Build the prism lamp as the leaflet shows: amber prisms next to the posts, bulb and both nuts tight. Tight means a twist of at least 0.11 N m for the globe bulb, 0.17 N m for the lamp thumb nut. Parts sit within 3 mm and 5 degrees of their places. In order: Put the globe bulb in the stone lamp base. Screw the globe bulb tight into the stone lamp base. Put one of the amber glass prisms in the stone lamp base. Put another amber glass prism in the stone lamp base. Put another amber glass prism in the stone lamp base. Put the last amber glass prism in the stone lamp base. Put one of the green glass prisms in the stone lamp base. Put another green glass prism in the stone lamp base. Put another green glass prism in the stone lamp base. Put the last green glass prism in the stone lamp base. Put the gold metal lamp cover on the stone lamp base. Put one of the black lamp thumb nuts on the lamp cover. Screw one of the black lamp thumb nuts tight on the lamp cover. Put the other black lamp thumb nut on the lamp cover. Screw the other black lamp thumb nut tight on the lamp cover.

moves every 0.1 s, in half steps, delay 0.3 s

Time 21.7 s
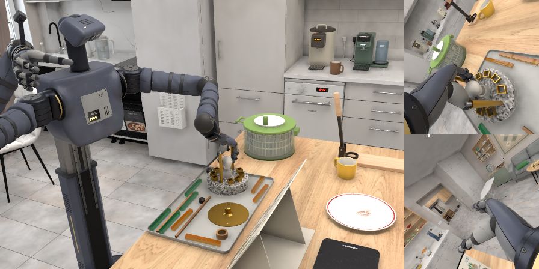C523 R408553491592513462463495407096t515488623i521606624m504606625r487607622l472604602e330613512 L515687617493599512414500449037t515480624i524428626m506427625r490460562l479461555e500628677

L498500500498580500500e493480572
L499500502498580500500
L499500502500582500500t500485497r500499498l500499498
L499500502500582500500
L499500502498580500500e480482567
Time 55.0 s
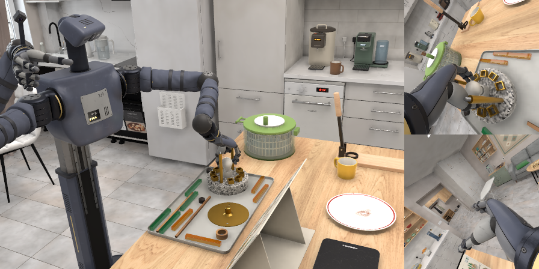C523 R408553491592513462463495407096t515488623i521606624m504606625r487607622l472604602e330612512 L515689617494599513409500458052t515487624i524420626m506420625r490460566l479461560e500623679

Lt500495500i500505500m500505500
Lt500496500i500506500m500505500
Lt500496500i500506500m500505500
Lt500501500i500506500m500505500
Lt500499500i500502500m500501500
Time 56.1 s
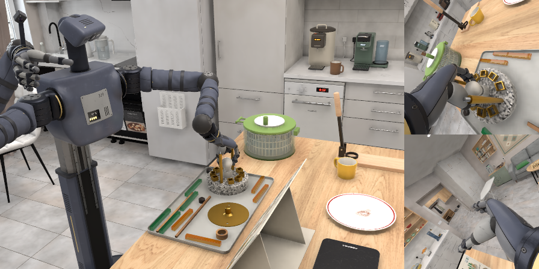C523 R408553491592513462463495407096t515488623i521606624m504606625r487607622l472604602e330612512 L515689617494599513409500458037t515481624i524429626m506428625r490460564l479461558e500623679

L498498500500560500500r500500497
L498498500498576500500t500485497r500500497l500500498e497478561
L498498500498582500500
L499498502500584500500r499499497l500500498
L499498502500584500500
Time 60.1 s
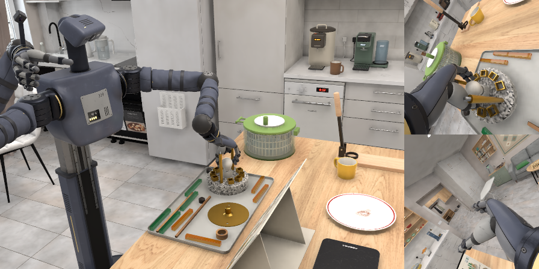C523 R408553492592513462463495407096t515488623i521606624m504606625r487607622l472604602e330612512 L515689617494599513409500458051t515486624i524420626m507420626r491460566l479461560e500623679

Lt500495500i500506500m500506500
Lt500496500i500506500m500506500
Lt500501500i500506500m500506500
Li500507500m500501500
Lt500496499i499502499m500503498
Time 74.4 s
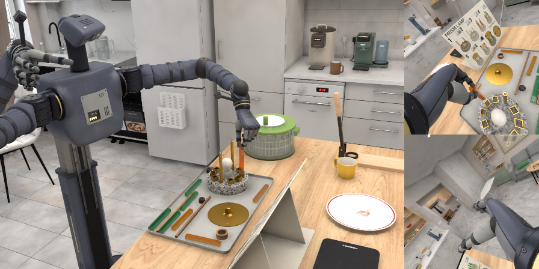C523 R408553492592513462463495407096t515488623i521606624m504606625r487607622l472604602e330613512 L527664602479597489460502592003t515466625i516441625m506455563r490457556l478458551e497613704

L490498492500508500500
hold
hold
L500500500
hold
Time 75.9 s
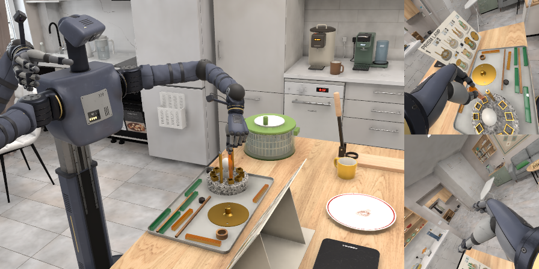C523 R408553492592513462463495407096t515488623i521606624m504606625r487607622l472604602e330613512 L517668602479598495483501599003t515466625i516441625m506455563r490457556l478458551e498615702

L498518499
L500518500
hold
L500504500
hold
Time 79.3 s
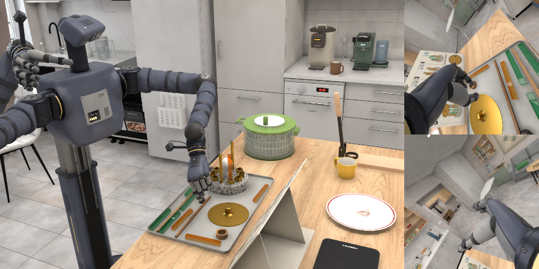C523 R408553491592513462462495407096t515488623i521606624m504606625r487607622l472604602e330613512 L488689554526596489521506598010t515471625i515435626m507456574r490460566l479461559e498620660

L451538422496516476500
L459532436495514481500e455524435
L472524454496510484500
L485512475498506490500
L494506491
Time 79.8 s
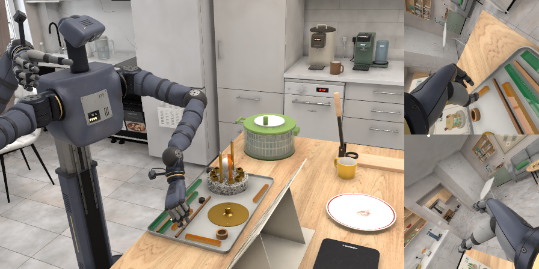C523 R408553491592513462462495407096t515488623i521606624m504606625r487607622l472604602e331613512 L474699532544588481538501593010t515471625i515435626m507456574r490460566l479461559e487629636

hold
hold
hold
hold
L509508512
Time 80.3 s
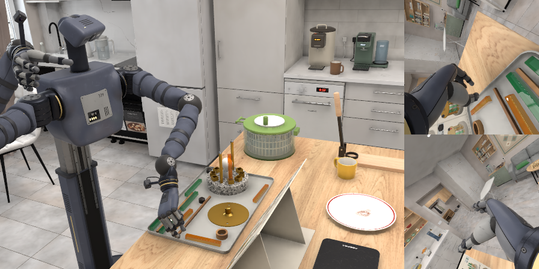C523 R408553492592513462463495407096t515488623i521606624m504606625r487607622l472604602e330613512 L471702526548585478541500591010t515471625i515435626m507456574r490460566l479461559e482631629

L518518524
L526528530
L523530527
L517528516
L510522506
L504514501
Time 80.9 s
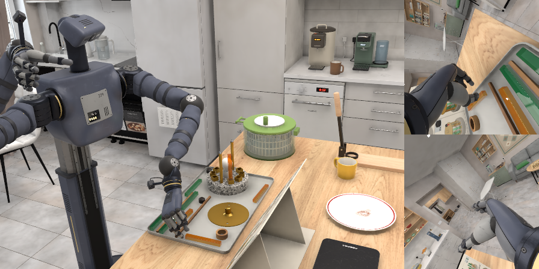C523 R408553491592513462463495407096t515488623i521606624m504606625r487607622l472604602e330613512 L474705530548585478541500591010t515471625i515435626m507456574r490460566l479461559e484633633

L500508502502502500500
L501502504500504500500
L501502504500504500500
L503504503500504500500
hold
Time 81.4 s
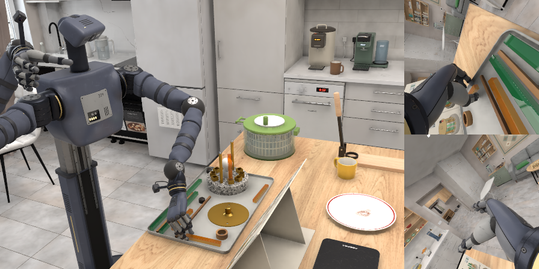C523 R408553491592513462463495407096t515488623i521606624m504606625r487607622l472604602e330613512 L477710533548585478542500591010t515471625i515436625m507456574r490460566l479461559e484636635

L500502502500502500500
hold
hold
Lt500500499
Lt501495500i501505500
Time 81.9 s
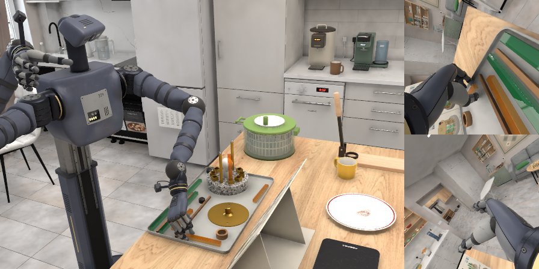C523 R408553491592513462463495407096t515488623i521606624m504606625r487607622l472604602e330613512 L477710533548585476545500589010t515471625i515435626m507456574r490460566l479461559e485636636

Li501506500
Li501506500
Lt500495500i501507500
Lt500498499i500504499
Lt500494498i501507498m500500498r500499498l500500499
L502500501m500500497r500500497l500500497
L502480501503500503500t500492498i501508498
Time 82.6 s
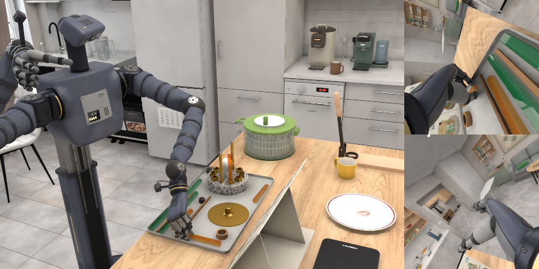C523 R408553491592513462463495407096t515488623i521606624m504606625r487607622l472604602e330613512 L477710533547585476545500589004t515467625i515439626m507456574r490460566l479461559e485636636

L502458500504500507500t500494499i501507498m500500497r500500497
L501438498504500509500t501494499m500500497l500499498
L500430500507500513500e509430494
L504424499508500516500r499499499e507422496
L503422497509500518500e506438499
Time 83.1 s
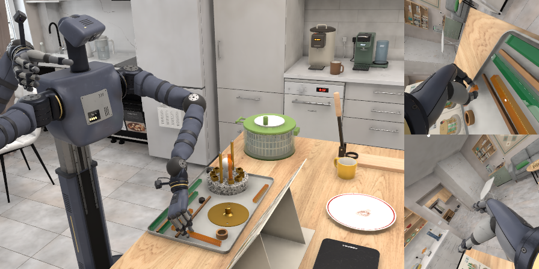C523 R408553491592513462463495407096t515488623i521606624m504606625r487607622l472604602e330613512 L477706533545586477545500589003t515466625i515440626m507456571r490460563l479461556e486632636

Re502500500 L504432499511500520500e504458501
L504440501512500522500
L510438506508500516500
L511438512
L513442511500500502500
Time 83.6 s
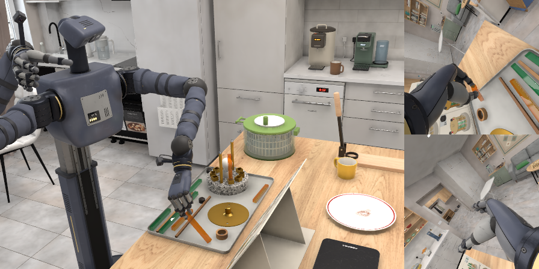C523 R408553491592513462463495407096t515488623i521606624m504606625r487607622l472604602e331613512 L477688533532593484545500589003t515466625i516441626m507456568r490459561l478460555e488616635

L511456510
L505476505
hold
hold
hold
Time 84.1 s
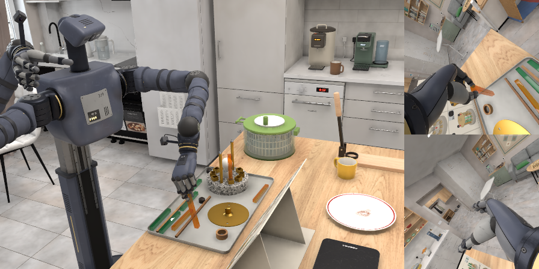C523 R408553492592513462463495407096t515488623i521606624m504606625r487607622l472604602e330613512 L480673536525596487545500589002t515466625i516441626m507456568r490459561l478460555e490611639

hold
L509494510500490502500t500492498
L519490520500478502500t500491497r500499499e506472517
L533482531499468502500i501507498m500500499l501500499e509456529
L541476539499460502500m500500498e510454532
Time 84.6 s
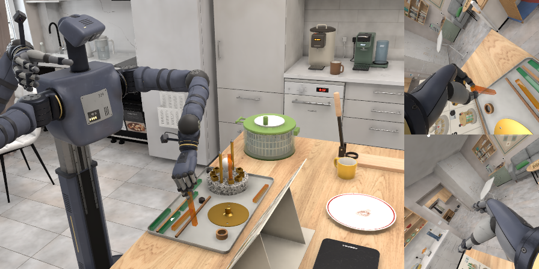C523 R408553491592513462463495407096t515488623i521606624m504606625r487607622l472604602e330613512 L480672536525596488545500589003t515467625i516441626m507456568r490459561l478460555e490610639

L549474545501452504500i502508498r500500499
L549474547501450504500t501490497i502510497m500500498r500499498l500500499
L549474547501450504500t501489497i502511497m500499498l500499498
L549474545501450504500t501487496i501513496m500500497r500499498
L551474545500450502500t502486496i502514496m500499498r500499498l500499498e503472528
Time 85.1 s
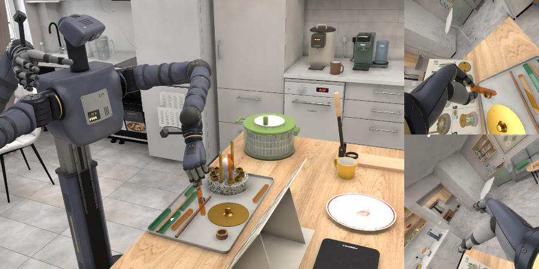C523 R408553491592513462463495407096t515488623i521606624m504606625r487607622l472604602e330612512 L489668544525597495515501599002t515466625i516440626m507456567r490459560l479459554e493601647

L549474545499452502500t502485495i502515495m500500498r500499498e501470529
L551472547499450502500
L549476547499450504500
L549478547499450502500
L546482550499452502500
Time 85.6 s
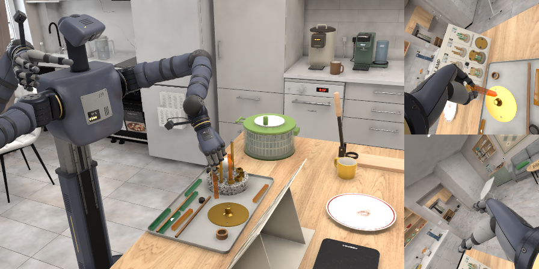C523 R408553491592513462463495407096t515488623i521606624m504606625r487607622l472604602e330613512 L503661557522597506470501595002t515465625i516441626m507455564r490457557l478458552e494593655

L542486553499452502500e501486518
L539494556499450502500e500486516
L536500559499450502500e501490518
L532506562498452500500
L529512565498452500500
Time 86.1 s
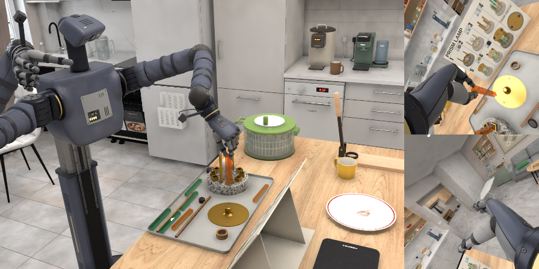C523 R408553491592513462463495407096t515488623i521606624m504606625r487607622l472604602e330613512 L515656571514598512431501572002t515465624i516441626m507455563r490457556l478458551e495589662

L527514565498450500500
L525516566499450502500
L525518568498450500500e502500518
L525518568498452500500
L525516566498452500500
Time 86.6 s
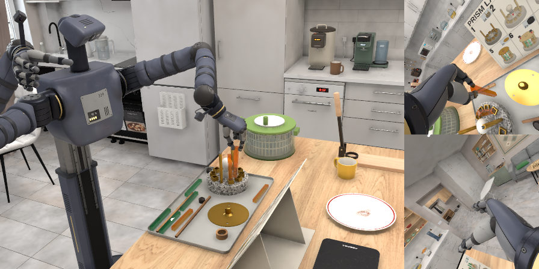C523 R408553492592513462463495407096t515488623i521606624m504606625r487607622l472604602e330613512 L524658589506599514404502529002t515465624i516441626m507455563r490457556l478458551e496590669

L525516566498450500500
L527516567498450499500
L524516564498454499500
L521514559498458499500e502506516
L515510544500468500500
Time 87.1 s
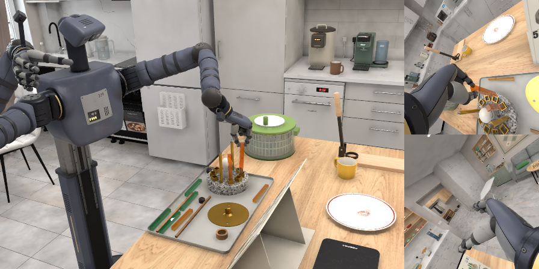C523 R408553491592513462463495407096t515488623i521606624m504606625r487607622l472604602e330613512 L530662605500599513401501488002t515465624i516441626m507455563r490457556l478458551e497591673

L511506528500480500500
L505502513500490500500
L501500504
hold
hold
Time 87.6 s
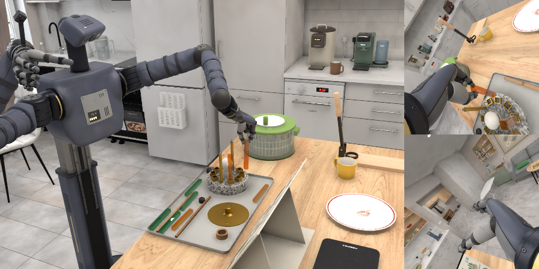C523 R408553492592513462463495407096t515488623i521606624m504606625r487607622l472604602e330613512 L535666618496599510410501456002t515465624i516441626m507455563r490457556l478458551e498593678

hold
L485502508503500497500
L469506518507498496500
L462508522509498494500
L462508522509498494500
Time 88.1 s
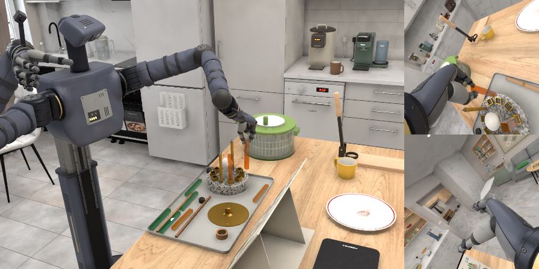C523 R408553491592513462463495407096t515488623i521606624m504606625r487607622l472604602e330613512 L535666619497599511411502455002t515465624i516441626m507455563r490457556l478458551e498593678

L475512515
L489516507504500499500
L499520502
L500520500
L500520500e500500494
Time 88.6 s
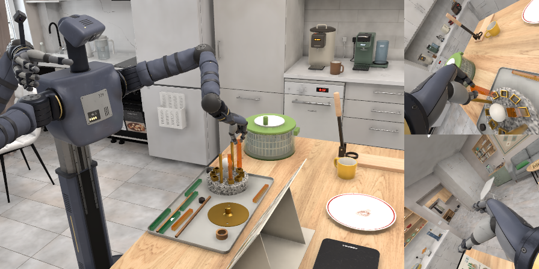C523 R408553492592513462463495407096t515488623i521606624m504606625r487607622l472604602e330613512 L527668624501599516412509454002t515465624i516441626m507455563r490457556l478458551e498593679

L498518500e500500494
hold
hold
L500504500
hold
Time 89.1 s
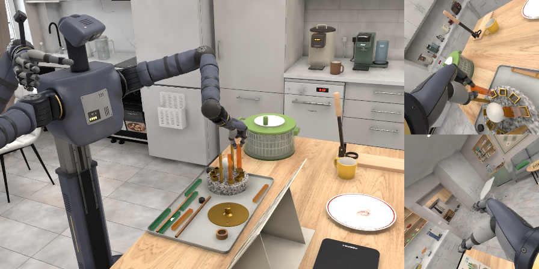C523 R408553491592513462463495407096t515488623i521606624m504606625r487607622l472604602e330612512 L527674624501598518412509454002t515465624i516441626m507455563r490457556l478458551e498595677

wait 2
Lt501493498i501508497
Lt500499500i500501500
Lt500502500i500499500
Lt500503500i500497500
Lt500504500i500497500
Lt500506500i499494500m500500502r500501502l500501501
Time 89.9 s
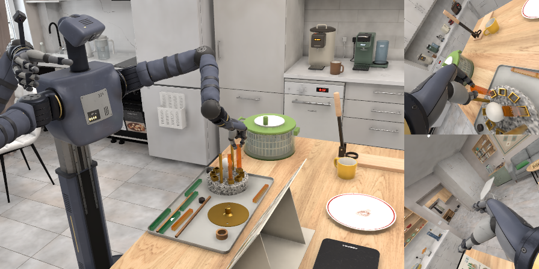C523 R408553491592513462463495407096t515488623i521606624m504606625r487607622l472604602e330613512 L527674624501598518412509454003t515466625i515440626m507455563r490457556l478458551e498595677

Lt500503500i499496499m500501505r500500504l501502505
Li499499499m500501504r500501504l500501503
Li500501499m499501507r500501503l501502504
Lr500503504l501502503
L500488500m499500505r500502504
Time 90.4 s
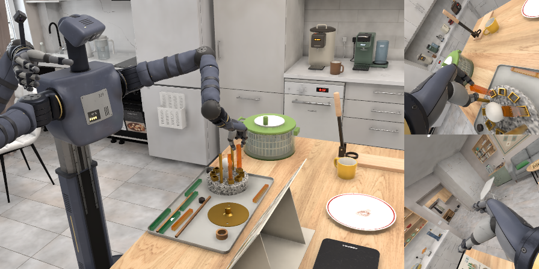C523 R408553491592513462463495407096t515488623i521606624m504606625r487607622l472604602e330613512 L527674624501598518412509454012t515472625i515434626m507456565r490458558l478459553e498595677

L500468500r500501504l500500502
L513458484500508502500m500500502
L535464460505524505500m500499502r500500502l500499501
L554482437508540506500l500500501
L560506421510552506500e498506451
